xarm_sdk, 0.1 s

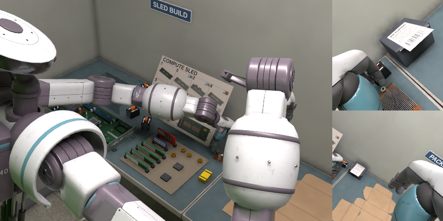R 429 -545 531, 0 0 -100, 100 0 0, 119, tips 21 -14 152, 30 130 154, 6 130 155. L 789 -233 51, 0 1 -100, -97 23 0, 60, tips 21 -3 153, 21 -113 154, 8 -54 93. Base. Camera -291 -811 1133, 61 52 -60, 66 -75 2
right.set_servo_cartesian([429.2, -545.1, 531.2, -179.9, 0.1, 90.0])
right.set_gripper_position(850)
right.move_thumb(21.3, -13.6, 151.9)
right.move_index(29.9, 129.6, 153.6)
right.move_middle(5.8, 130.3, 154.5)
left.set_servo_cartesian([788.7, -232.9, 51.1, 180.0, 0.4, -103.4])
left.set_gripper_position(428)
left.move_thumb(21.1, -3.4, 153.3)
left.move_index(21.3, -113.0, 154.4)
left.move_middle(8.2, -54.5, 92.9)
base.move(0.0, 0.0, 0.0)

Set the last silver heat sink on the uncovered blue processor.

right.set_servo_cartesian([429.2, -545.3, 531.5, -179.9, 0.1, 90.0])
right.move_thumb(21.2, -13.5, 151.9)
left.set_servo_cartesian([791.0, -235.7, 46.1, 180.0, 0.4, -103.4])
left.set_gripper_position(426)
left.move_thumb(21.1, -3.0, 153.3)
left.move_index(21.3, -113.1, 154.9)
left.move_middle(8.0, -54.7, 92.4)
